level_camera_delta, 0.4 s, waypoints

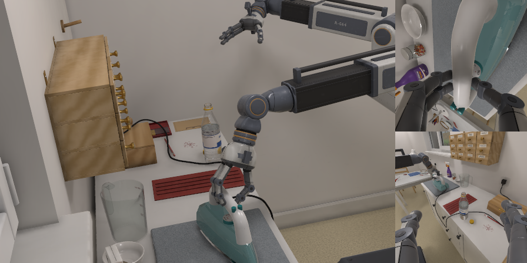R 104 507 1990, -44 34 -83, -88 -1 47, 126, tips 0 -75 146, 12 74 147, -12 74 147. L -2 716 1211, -35 85 -39, 83 48 29, 25, tips 0 24 145, 12 -19 147, -12 -19 147. Camera 867, -4 39 92, 99 11 0

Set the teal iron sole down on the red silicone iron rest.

R500500500500500500500 L500496500500500500482t500465483i500526488m500526488
